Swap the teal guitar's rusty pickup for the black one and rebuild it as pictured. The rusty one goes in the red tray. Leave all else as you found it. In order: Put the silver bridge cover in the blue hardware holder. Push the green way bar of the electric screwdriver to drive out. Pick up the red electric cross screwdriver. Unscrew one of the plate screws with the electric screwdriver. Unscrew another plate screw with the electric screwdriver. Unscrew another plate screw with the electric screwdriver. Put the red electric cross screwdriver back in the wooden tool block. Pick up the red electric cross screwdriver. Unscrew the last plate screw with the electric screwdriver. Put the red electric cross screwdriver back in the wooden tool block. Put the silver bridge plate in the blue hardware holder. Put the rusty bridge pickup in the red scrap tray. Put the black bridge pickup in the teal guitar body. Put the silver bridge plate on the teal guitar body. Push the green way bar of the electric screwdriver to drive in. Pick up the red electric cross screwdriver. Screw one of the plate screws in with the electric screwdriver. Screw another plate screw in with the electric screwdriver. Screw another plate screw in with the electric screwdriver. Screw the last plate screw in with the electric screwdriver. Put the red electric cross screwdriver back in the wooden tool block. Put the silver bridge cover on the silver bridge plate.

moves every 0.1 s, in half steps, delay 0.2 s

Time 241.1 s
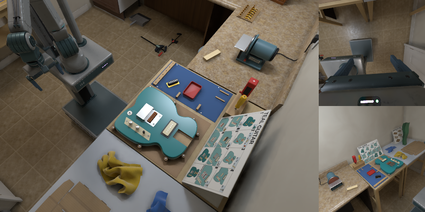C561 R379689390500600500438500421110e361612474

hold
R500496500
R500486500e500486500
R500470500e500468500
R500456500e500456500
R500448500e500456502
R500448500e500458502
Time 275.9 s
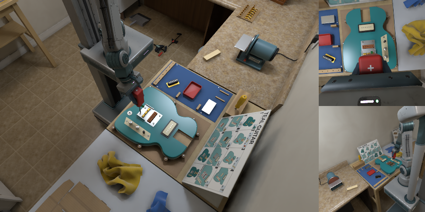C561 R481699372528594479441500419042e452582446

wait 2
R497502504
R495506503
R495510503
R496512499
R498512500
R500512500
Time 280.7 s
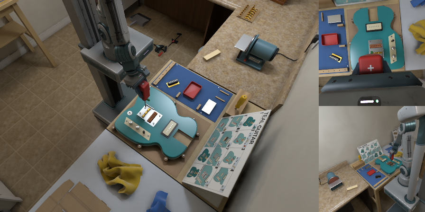C561 R488699381529594479441500419042e450581451

hold
R496502501
R494506503
R494510503
R496512501
R500514502
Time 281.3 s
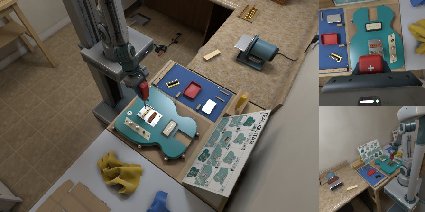C561 R487700381529593479441500419042e450581451

R500514500
R500514500500500502500
hold
hold
hold
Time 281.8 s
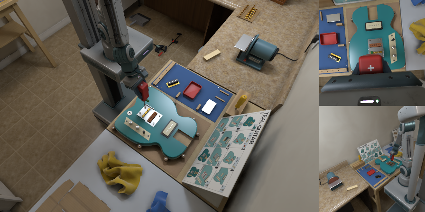C561 R486701381529593479441501420042e451581450

R500512500
R500512500
hold
hold
hold
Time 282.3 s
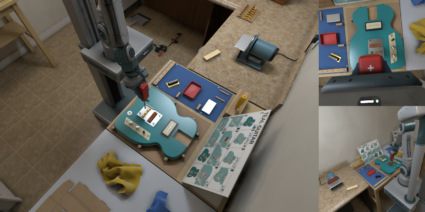C561 R486701381529593479441501420042e451581450

R500514500
hold
R500514500
R500514500
R500512500
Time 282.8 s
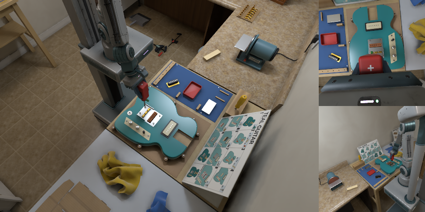C561 R486700381530593479441501420042e450581450

hold
hold
R500514500
R500514500
R500514500
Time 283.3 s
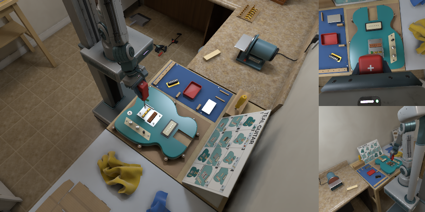C561 R486700381530593479441501420042e450581451

R500514500
R500514500
R500514500
R500514500
R500514500
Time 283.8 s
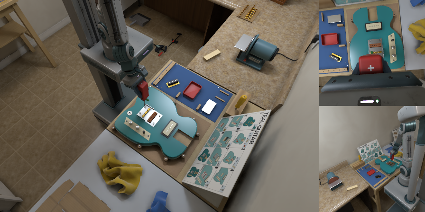C561 R486699381530593479441501420042e450581451

R500514500
R500514500
hold
hold
hold
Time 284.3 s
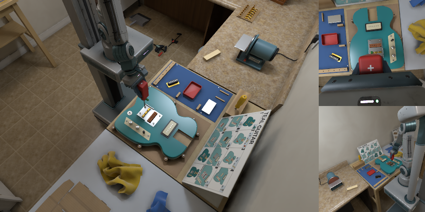C561 R486699381530593479441501419042e449581451

R506494503
R517476506
R551468513
R582476521
R600488524
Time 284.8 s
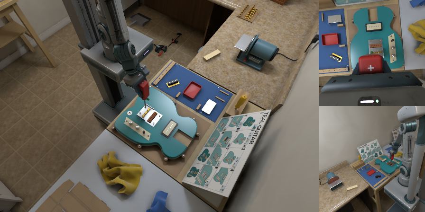C561 R489696382528594479441500420042e448580454

R606492524
R605492528
R605492528
R605492526
R606492524500500500500
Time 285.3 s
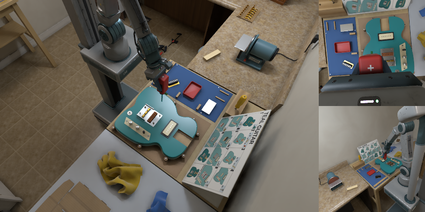C561 R515693388528594479441500419042e457581452

R605494526
R605494526
R605494526
R605492526e566520505
R605494526
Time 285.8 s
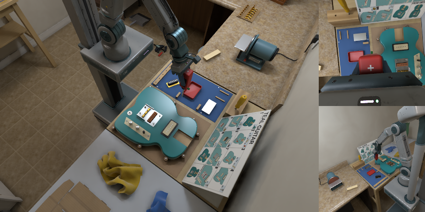C561 R543692395528594479441500419042e472585450

R605494526
R603494526
R605492526
R605492526
R606494524
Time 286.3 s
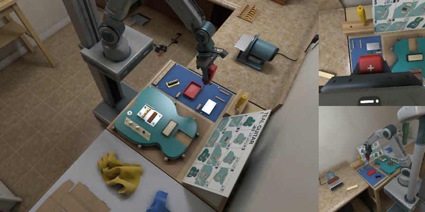C561 R571691402528594480441500419042e490593452

R607494516
R606496504
R606500490
R602504475
R594506460
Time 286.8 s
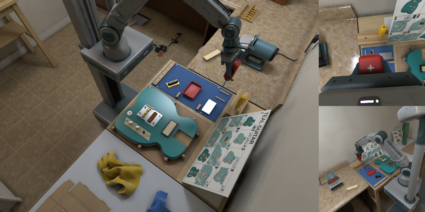C561 R599690406528594480441500419042e509607450

R583506453
R562504458
R542502469
R522498485
hold
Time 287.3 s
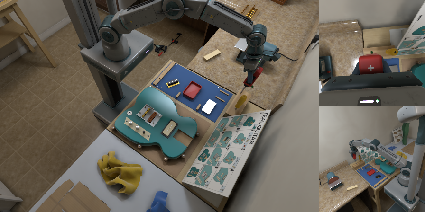C561 R621692396528594480441500419042e524630441

hold
hold
hold
hold
hold
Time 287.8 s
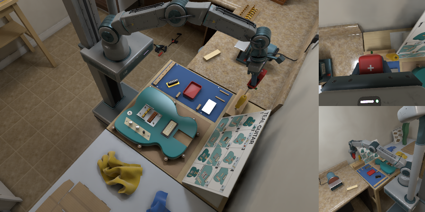C561 R623693395528594480441500419042e524632440

R498508500
R498522502
R498528502
R500526502
R500530500
R498540500
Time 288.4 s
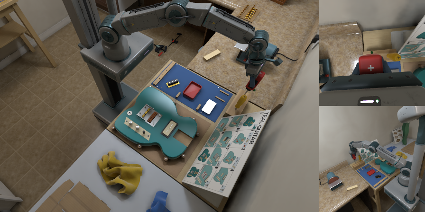C561 R622698395528594480441500419042e525632441

R498550500
R500552500
R500542500
R500526500
R498512500
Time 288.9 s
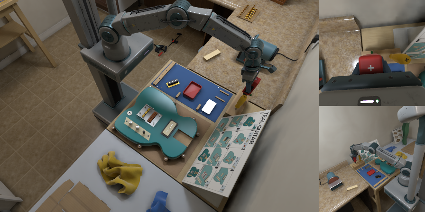C561 R623710395528594480441500419042e526636440

hold
hold
hold
R500498500498498500524
hold
R498500502500500500500
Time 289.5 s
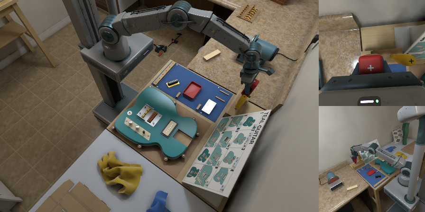C561 R622712395528594480441500419044e527636440

hold
hold
hold
R480500511
R458500525
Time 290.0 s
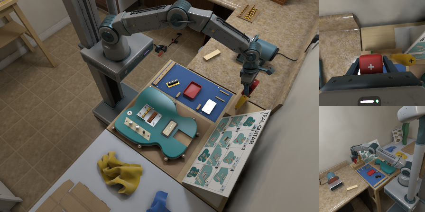C561 R622712395529594479441500419066e526636441

R429500531
R408506524502500502536
R395512502
R392514481503500505500
R391516473505500507500
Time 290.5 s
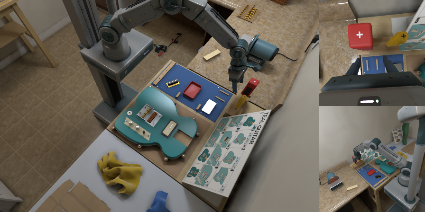C561 R604713400528594480441500419095e516617445

R393516473
R393516473503500505500
R391514473503500505500
R391516473503500506500
R393516473503500506500
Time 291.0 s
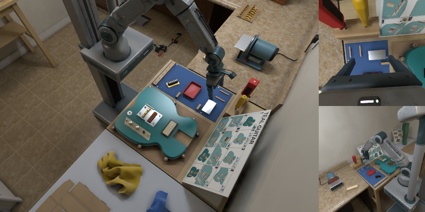C561 R575717393525595483442500419102e503605439

R393516473503500505500
R391516473503500505500
R391516473503500505500
R393514473503500505500
R393516473503502505500
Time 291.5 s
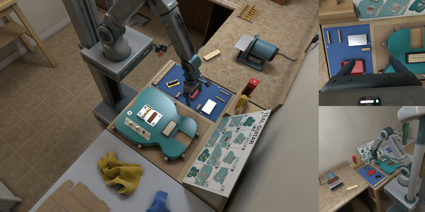C561 R546721386521597485442500419102e489598432

R391516473503502505500
R393516473503500506500
R393514471503500506500
R393516473503500505500
R391516473503500505500
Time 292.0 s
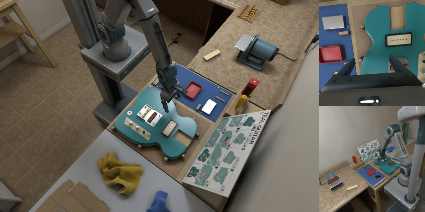C561 R515726379516598488441500419102e476595424

R395514474503500505500
R404512475503500505500
R426510482
R449508487502500502500
R475504495
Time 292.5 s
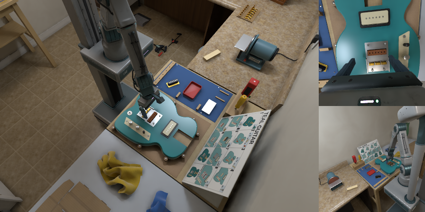C561 R493729373514599490441500419102e462595417

hold
hold
R500500500
hold
hold
hold
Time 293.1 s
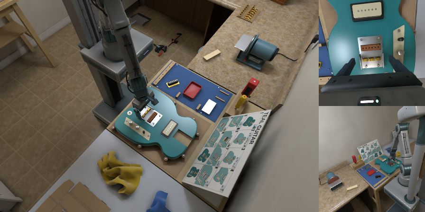C561 R489730372513599491441500419102e460595416

R502516500
R502530500
R502536500
R502530500
R502520502
hold
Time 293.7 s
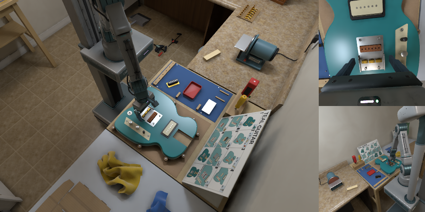C561 R490736372513599491441500419102e462598411

R500500500
R500498500500500500460
R500500500500500500460
R500500500500500500460
R500500500500500500490
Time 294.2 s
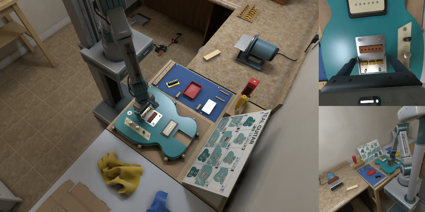C561 R490737373513599491441500419083e463599410

R500500500500500500490
R500500500500500500490
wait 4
R500488500
R498478500
R498472500
R500474500
R500480500
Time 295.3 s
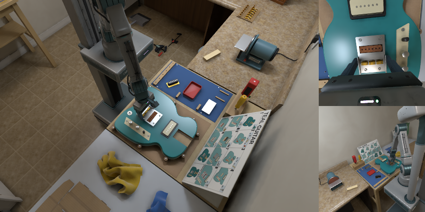C561 R490734373512599491441500419083e462597413

hold
hold
R498494502
hold
hold
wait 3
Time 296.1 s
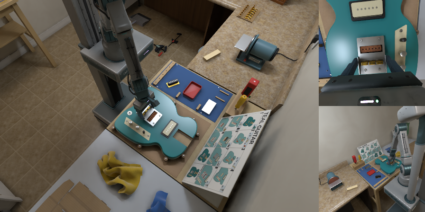C561 R490732372512599491441500419083e462596414

hold
hold
hold
hold
hold
R498492502
R498490502
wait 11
R498490502
R498488502
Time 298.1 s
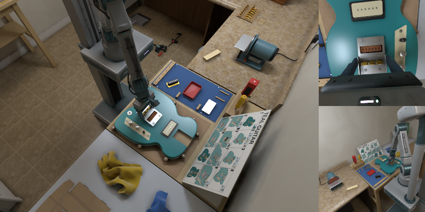C561 R490732372512599491441500419083e462596414

hold
hold
hold
hold
hold
hold
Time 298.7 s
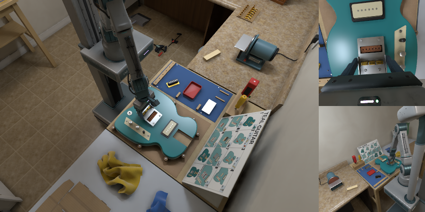C561 R490731372512599491441500419083e462596415

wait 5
R498498502
R500502500497500495500
R500506500493500489500
R500508500492500487500
hold
R498500500
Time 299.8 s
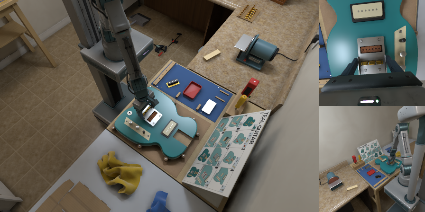C561 R490732372517598488441500419083e457596412

hold
hold
hold
hold
hold
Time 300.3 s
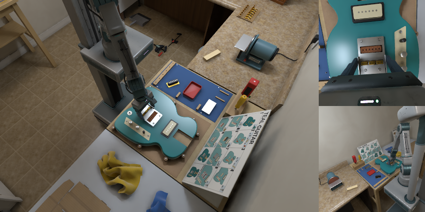C561 R490733372519597486441500419083e456596412

R500500500497500495500
R498502500495500493500
R498504502495500493500
R498504502495500493500
hold
R500500500498500498500
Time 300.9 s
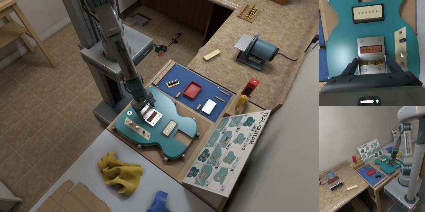C561 R490734372523596483441500419083e451597410

hold
R500498500
hold
hold
hold
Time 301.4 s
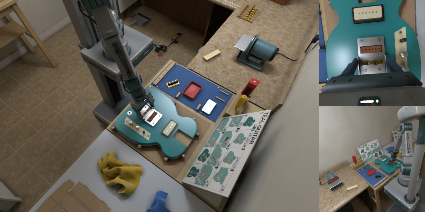C561 R490734372525595482441500419083e450597409

R500504500499500496500
R500508502495500493500
R498512502495500493500
R500512502
R500508500498500498500
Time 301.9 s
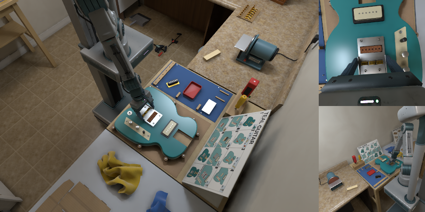C561 R490735373528594480441500419083e447599407

hold
hold
hold
R500502500500500500519
hold
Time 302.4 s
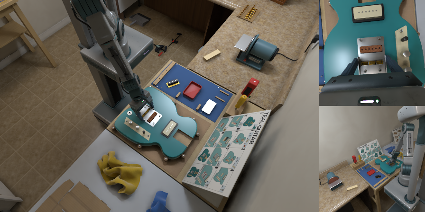C561 R490736373529593479441500419083e446600405

hold
hold
hold
hold
R504476501
R515452506498500500464
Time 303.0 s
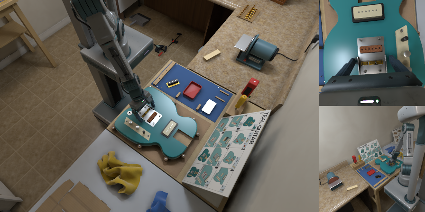C561 R490737373529593479441500419102e446600405

R546448518496500497500
R579460531497500495500
R602476536497498494500
R610484539495498493500
R609488541495500493500
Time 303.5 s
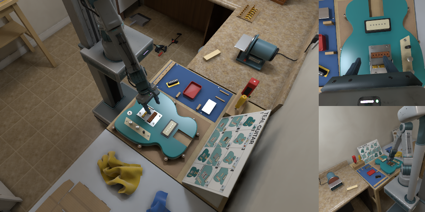C561 R504726378532592477442500419066e455594416

R609488541495500491500
R609490541495500491500
R609490541495500491500
R611488541495500493500e571508542
R609488541495500493500e568510548
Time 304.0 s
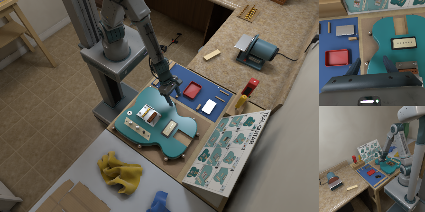C561 R533724388538589473442500419066e475594425

R609488541495500493500
R609488541495498491500
R611488543495498491500
R609488541495500493500
R609488543495500493500
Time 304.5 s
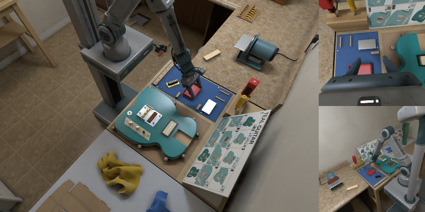C561 R562721399544585469442500419066e493598439

R611488543493500491500
R608490537493500491500
R609490531495500493500
R609490515497500495500
R602492496497498495500
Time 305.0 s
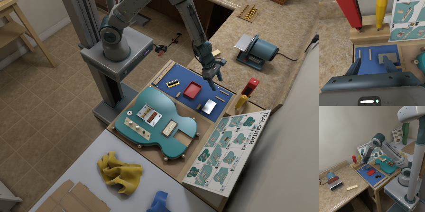C561 R594718409549580465442500419066e511608463

R577496480
R550498474
R523498483
hold
R500498498
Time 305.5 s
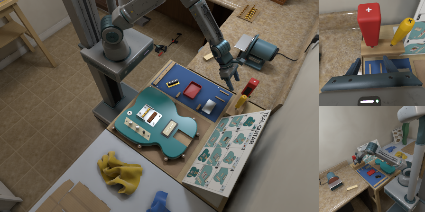C561 R608717406550579465442500418066e521621470

hold
hold
hold
hold
R509494491507502509500e516526516
R521488483513502520500e530550514
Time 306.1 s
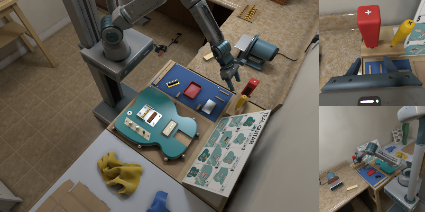C561 R609717405550579465442500418066e521621470

R531482478519502527500e538562489
R534480472520502529500e538564455
R537482467517502524500e535566436
R539490467512500518500
R538496471507500509500
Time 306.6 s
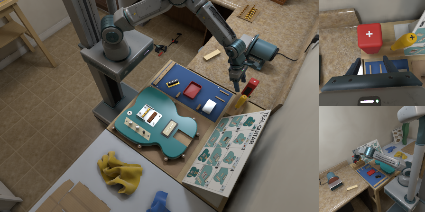C561 R615713400533591476441500419066e530636464

R534496474
R520498487
hold
R502498500
R502498500500500500460
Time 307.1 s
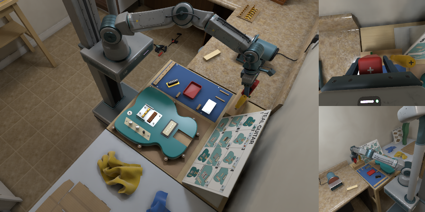C561 R623712394527594479441500420066e533646453

R500500498500500500460
R500500500500500500460
R500500500500500500490
R500500500500500500490
R500500500500500500490
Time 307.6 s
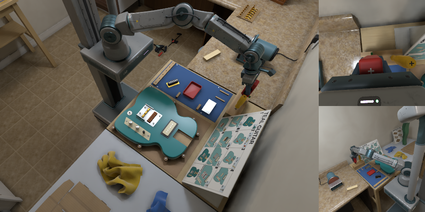C561 R623712394528594480441500420042e533646453

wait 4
R498476500
R498452500
R500424500
R494414503
R476422515
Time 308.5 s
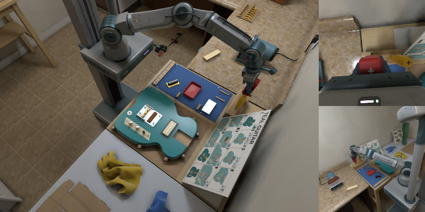C561 R623706394528594480441500420042e532643452

R451442532e474426561
R425466544e463414582
R408482540e449410580
R395492518e444414557
R390494493e443424531
